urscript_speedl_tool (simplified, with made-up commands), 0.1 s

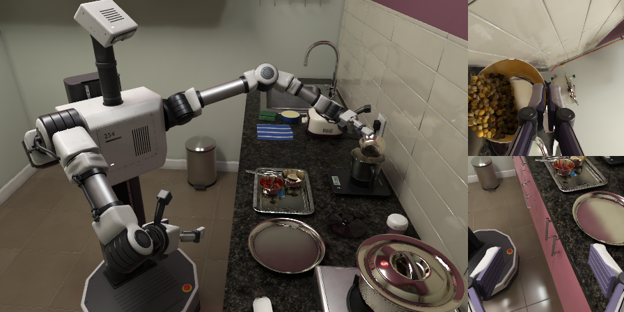R -122 589 652, 34 48 81, 93 -6 -35, 90. L 492 561 1121, 37 2 -93, -42 -89 -19, 3. Camera 801, 0 50 86, 100 0 0

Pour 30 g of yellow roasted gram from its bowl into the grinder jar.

right: speedl(in_tool([-0.001, -0.001, -0.002, 0.00, 0.00, 0.00]), a=5)
right: rq_move(15)
left: speedl(in_tool([0.006, -0.005, -0.007, 0.00, 0.00, 0.00]), a=5)
left: rq_move(255)
